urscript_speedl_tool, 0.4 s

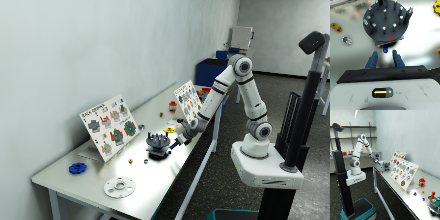R 83 697 1210, -52 78 34, 55 0 84, 43. Base. Camera 763, 1 36 93, 100 -4 0

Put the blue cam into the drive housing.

speedl(in_tool([-0.016, 0.001, 0.106, 0.00, 0.01, 0.00]), a=5)
rq_move(168)
set_base([0.000, 0.000, 0.000])
